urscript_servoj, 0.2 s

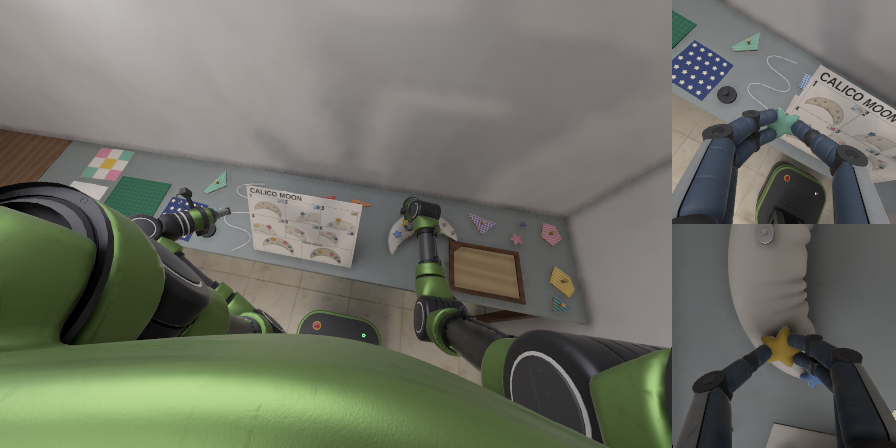R joints -3 10 72 9 -42 156, 591 -196 74, 4 -10 -99, -94 -34 -1, 19, tips 0 -22 145, 12 12 146, -12 17 145. L joints 62 -11 131 62 -110 69, 367 437 332, 57 15 -81, 40 -91 11, 14, tips 0 16 145, 12 -15 146, -12 -15 146. Torso joints 761. Base. Head 11 64. Camera 91 13 985, 43 8 -90, 19 -98 0
servoj([-0.0499, 0.1714, 1.2604, 0.1651, -0.7334, 2.7280]) # right
rq_move(216) # right
set_thumb([0.000, -0.022, 0.145]) # right
set_index([0.012, 0.012, 0.146]) # right
set_middle([-0.012, 0.017, 0.145]) # right
servoj([1.0778, -0.1994, 2.2900, 1.0906, -1.9238, 1.2121]) # left
rq_move(226) # left
set_thumb([0.000, 0.016, 0.145]) # left
set_index([0.012, -0.015, 0.146]) # left
set_middle([-0.012, -0.015, 0.146]) # left
set_torso([0.761])
set_base([0.000, 0.000, 0.0000])
set_head([0.1932, 1.1188])

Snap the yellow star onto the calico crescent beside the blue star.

servoj([-0.0475, 0.1737, 1.2413, 0.1699, -0.7240, 2.7223]) # right
rq_move(245) # right
set_thumb([0.000, -0.019, 0.144]) # right
set_index([0.012, 0.004, 0.143]) # right
set_middle([-0.012, 0.019, 0.146]) # right
servoj([1.0756, -0.1984, 2.2916, 1.0901, -1.9235, 1.2154]) # left
rq_move(255) # left
set_thumb([0.000, 0.002, 0.140]) # left
set_index([0.012, -0.004, 0.142]) # left
set_middle([-0.012, -0.004, 0.142]) # left
